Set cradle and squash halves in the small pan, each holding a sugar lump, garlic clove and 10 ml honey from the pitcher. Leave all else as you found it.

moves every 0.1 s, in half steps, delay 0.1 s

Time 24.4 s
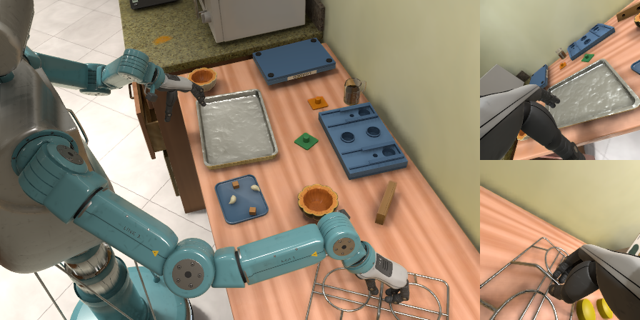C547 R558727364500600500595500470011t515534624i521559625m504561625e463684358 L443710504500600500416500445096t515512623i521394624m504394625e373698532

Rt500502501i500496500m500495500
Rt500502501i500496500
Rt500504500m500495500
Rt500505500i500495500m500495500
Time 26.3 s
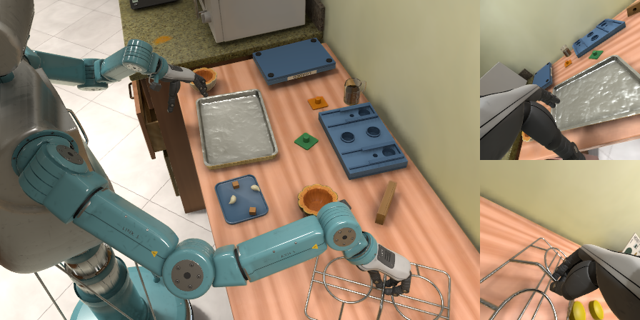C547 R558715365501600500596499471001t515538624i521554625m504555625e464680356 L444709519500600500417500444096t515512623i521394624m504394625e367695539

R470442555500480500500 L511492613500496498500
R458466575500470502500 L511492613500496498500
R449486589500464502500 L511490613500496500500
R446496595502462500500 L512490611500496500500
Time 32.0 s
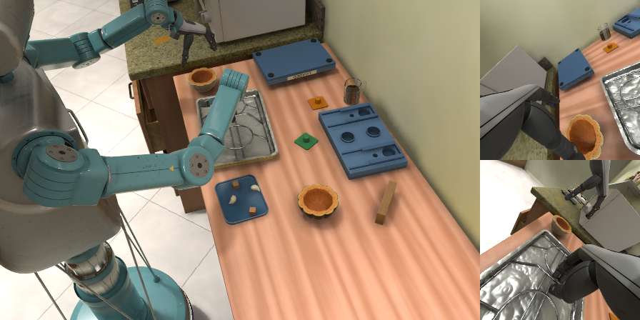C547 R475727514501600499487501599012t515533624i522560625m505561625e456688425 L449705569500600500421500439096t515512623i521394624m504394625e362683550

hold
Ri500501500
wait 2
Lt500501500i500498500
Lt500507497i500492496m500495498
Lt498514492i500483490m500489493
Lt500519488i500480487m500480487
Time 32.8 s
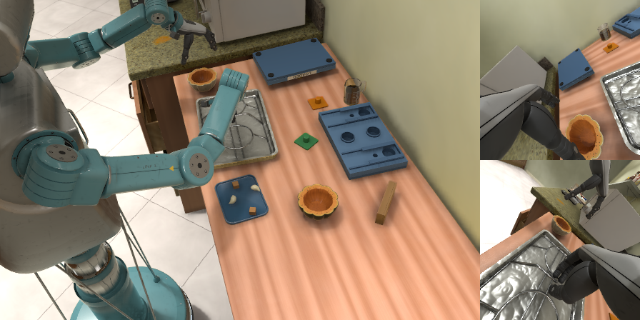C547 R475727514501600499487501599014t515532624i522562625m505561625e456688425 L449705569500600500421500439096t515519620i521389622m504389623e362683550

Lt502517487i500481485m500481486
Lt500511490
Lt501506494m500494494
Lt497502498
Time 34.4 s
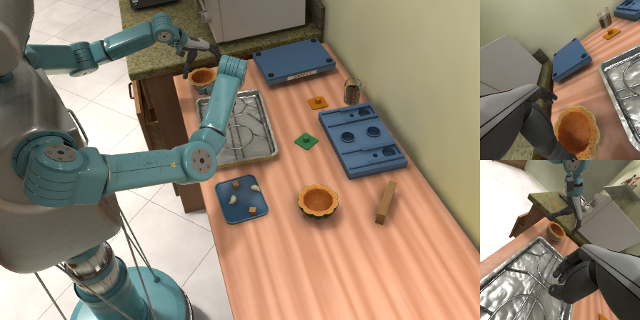C547 R475717513501600499487501599014t515532624i522562625m505561625e458684425 L450723572500600500422500438096t515524617i521385619m504384620e360689547

Lt500492503i500506502m500504500
Lt500499500i500501500m500500499
L496504497t500497502i500501500m500499500
L491512492t500496502i500502501m500501501
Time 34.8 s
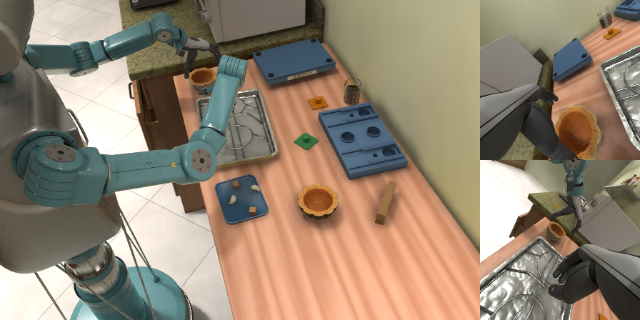C547 R475717514501600499487501599014t515532624i522562625m505561625e458684425 L450723572500600500422500438096t515521618i521387619m504385620e359689547

L490524490t500501499i500499500m500500501
L493534493t500499500i500499500
L496538497t500490503i500506503m500505502
L500532500498500502500t500499501i501500500m500501500
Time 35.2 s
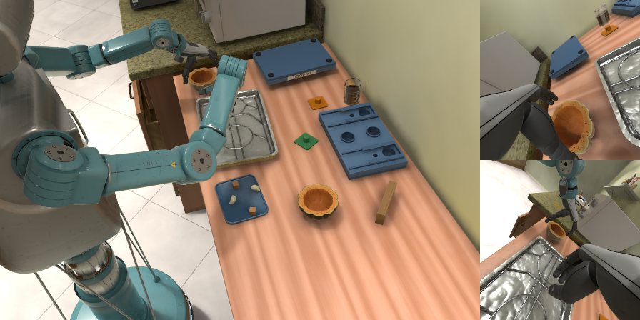C547 R475717514501600499487501599014t515532624i522562625m505561625e458684425 L448729571500600500422500438096t515517620i521388620m504386621e357692546

L500520500t500495502i500505502m500503501
Lt500505498i500498499m500499500
Lt500503499
hold
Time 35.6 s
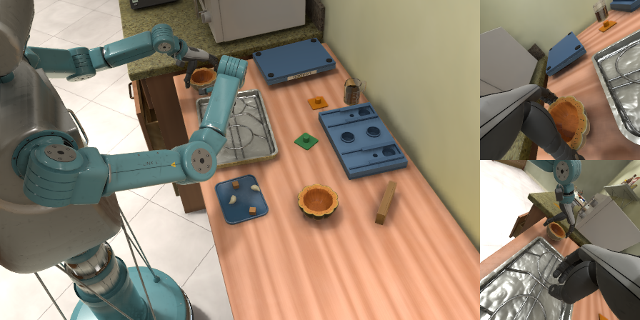C547 R475717514501600499487501599014t515532624i522562625m505561625e458684425 L448731571500600499422499438096t515516620i521390621m504388622e357692545

L500500500
Lt500499501i500500501m500502502
Lt500496503i500502502m500504503
Li500504503m500505503
Lt500495502i500507503m500506502
Lt500493502i500507503m500506501
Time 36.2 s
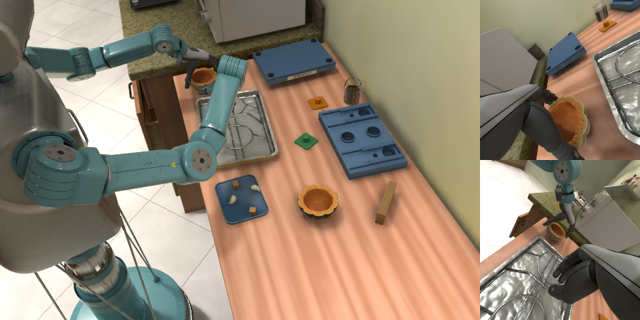C547 R475717514501600499487501599014t515532624i522562625m505561625e458684425 L448731571500600499422499438096t515515622i521391623m504392625e357692545

Lt500499500i500502500m500505500
Lm500505500
Lt500501500m500505500
Lm500506500
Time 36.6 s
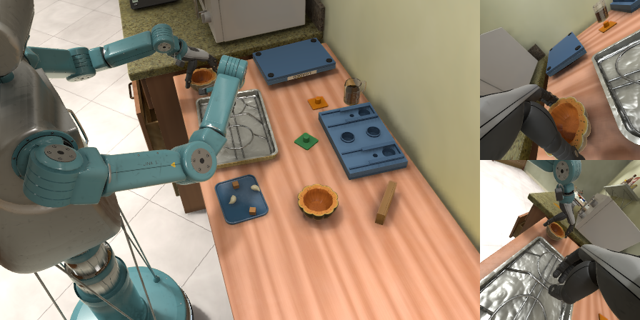C547 R475717513501600499487501599014t515532624i522562625m505561625e458684425 L448731571500600500422500438096t515515622i521393624m504399625e357692545

Lm500505500
Lm500505500
Lm500505500
Lm500501500
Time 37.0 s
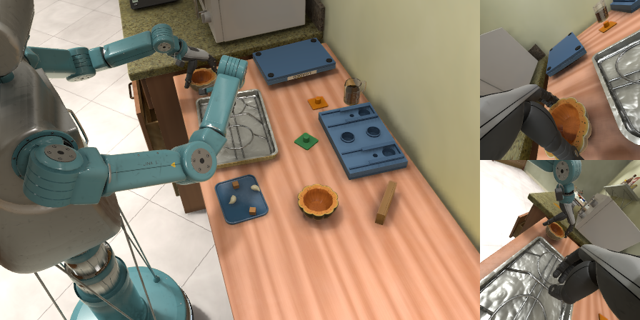C547 R475717513501600499487501599014t515532624i522562625m505561625e458684425 L448731571500600500422500438096t515516622i521395624m504405625e357692545

Lt501485504i500507502m500503500
Lt501475506i500514504m500506500
Lt500467506i499519504m500510500
hold
hold
Lm500511500
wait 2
R511498486500502500500 L502486500
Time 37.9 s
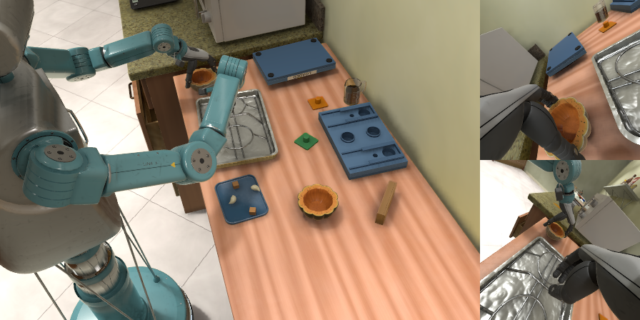C547 R475717513501600499487501599014t515532624i522562625m505561625e458684425 L448731571500600499421500438096t515513623i521398625m504405625e357692545

R523496470500504500500 L502468500
R538496445500506500500 L502442500
R548492426500506500500 L500428498
R557492414500508500500 L506420489
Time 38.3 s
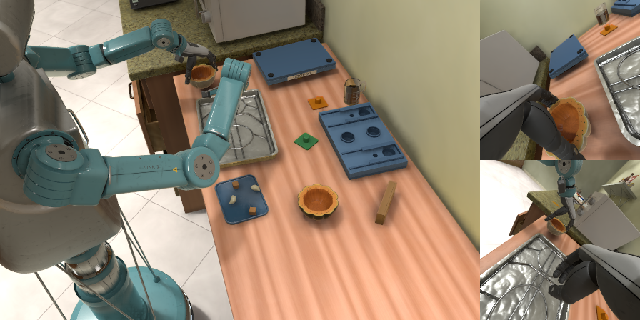C547 R481716505501600499490501599014t515532624i522562625m505561625e462687416 L448723571500600499422499438096t515513623i521398625m504404625e358689547

R562492409500508502500 L515424475
R564492407500508502500 L532440452
R565490405500508500500 L545462432500498500500e550488486
R562490407500508500500 L552482415
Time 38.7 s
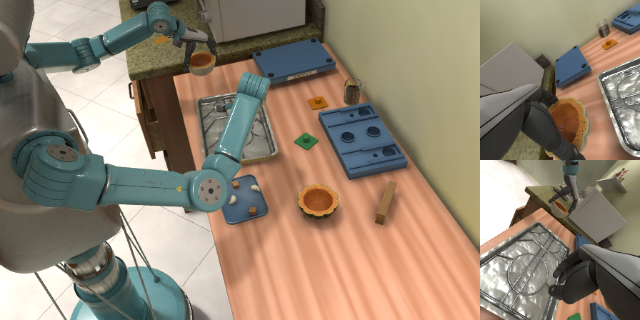C547 R494714487501600499495501600014t515532624i522562625m505561625e466688401 L452710564500600499422499438096t515513623i521398625m504404625e366686547

R562492407500508500500 L556492409
R561492413500508500500 L558498408
R556492418500506500500 L557502410t499472505m501512500
R542494435500504502500 L554508415502498498500
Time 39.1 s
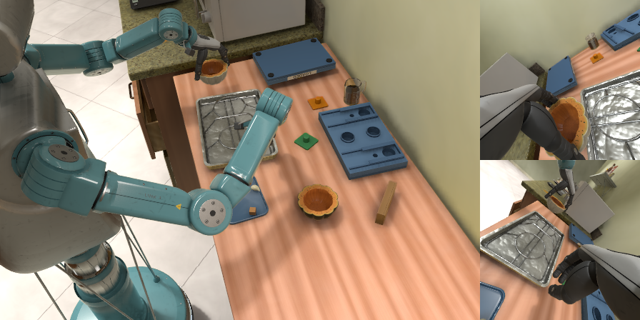C547 R506712468501600500501500600014t515532624i522562625m505561625e469686389 L464708545500600499422499437096t515513623i521398625m504404625e379686538

R529496457498504502500 L546516424
R515498479 L531524449
L516528473
L506522491
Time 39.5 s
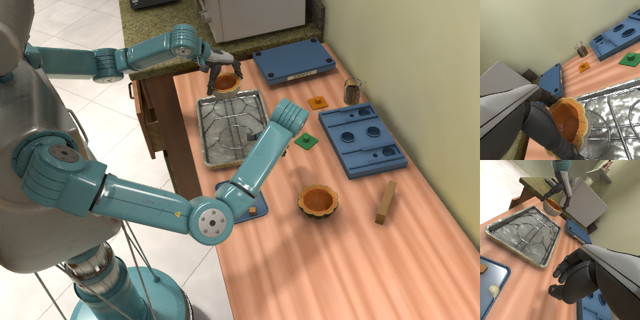C547 R512711460500600499503501600014t515532624i522562625m505561625e469685386 L473712532500600501423501436096t514513623i521398625m504404626e385687531

R500500502
hold
hold
hold
